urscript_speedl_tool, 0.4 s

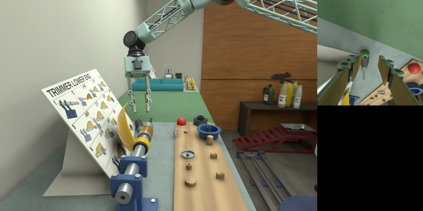R -85 269 889, 11 87 -49, 98 -1 20, 48. Base. Camera 347, 0 28 96, 100 1 0

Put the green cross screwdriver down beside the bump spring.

speedl(in_tool([0.010, -0.038, 0.008, -0.04, 0.07, -0.07]), a=5)
rq_move(186)
set_base([0.000, 0.000, 0.000])
